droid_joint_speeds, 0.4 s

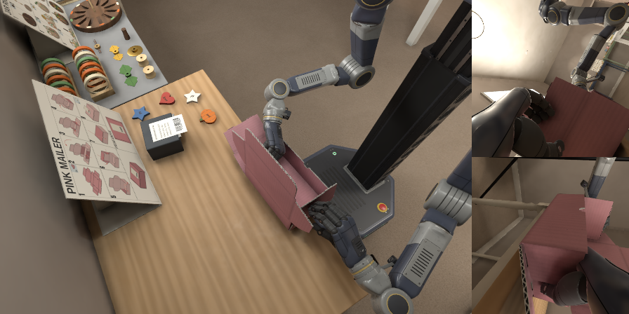R joints 53 -5 -45 96 58 -62 -137, 490 -92 34, 81 13 -57, -10 99 8, 0, tips 17 41 125, 23 53 125, 8 52 126, -12 52 121, -27 59 108. L joints 37 28 -21 59 102 -108 -120, 468 149 113, 28 -83 -49, 33 56 -76, 42, tips 15 -19 124, 21 -75 125, 4 -76 125, -12 -76 121, -27 -78 109. Torso joints 598. Base. Camera 728 247 832, -21 -44 -87, -87 50 -5

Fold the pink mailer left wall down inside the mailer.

[0.00, 0.00, 0.00, 0.00, 0.00, 0.00, 0.00, 1.00, 0.000, 0.000, 0.000, 0.000, 0.000, 0.000, 0.000, 0.000, 0.000, 0.000, 0.000, 0.000, 0.000, 0.000, 0.000, 0.00, -0.22, -0.10, 0.62, -0.46, 0.37, 0.23, 0.56, 0.000, 0.000, 0.000, 0.000, 0.000, 0.000, -0.002, 0.004, 0.000, 0.000, 0.000, 0.000, 0.000, 0.000, 0.000, 0.000, 0.000, 0.000, 0.000]
